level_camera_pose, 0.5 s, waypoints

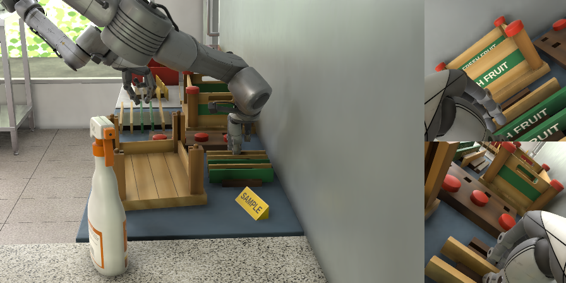R 65 504 1363, -1 100 7, -6 -7 100, 2, tips 17 41 134, 25 60 135, 7 59 135, -11 44 69. L -215 458 1715, 17 99 2, -98 17 -13, 13, tips 16 -36 135, 26 -65 135, 7 -65 135, -11 -44 71. Base. Camera 1336, 0 33 94, 100 -1 0
R516626591499600507494493600002t500500500i500500500m500500500r500500500 L446615679517599502402517487013t500500500i500500500m500500500r500500500 B500500500

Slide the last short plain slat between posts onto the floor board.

R516625591499600507494493600000t502517494i498493497m500493496r500501494 Li500501501m500501500r500500499
